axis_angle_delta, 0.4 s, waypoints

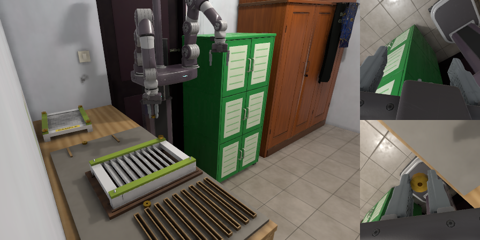R 365 -309 139, 0 0 -100, -59 -81 0, 25. L 328 210 354, 0 0 -100, -71 -70 0, 94. Base. Camera 1368 -841 592, -75 53 -39, 58 81 -2

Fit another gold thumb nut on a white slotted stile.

right position: -0.3 0.0 0.1; rotation: -0.19 -0.92 -0.33 0.2; gripper: 1.5
left position: -0.3 0.1 0.1; rotation: -0.25 -0.96 0.06 0.1
base: 1.0 -0.2 0.0
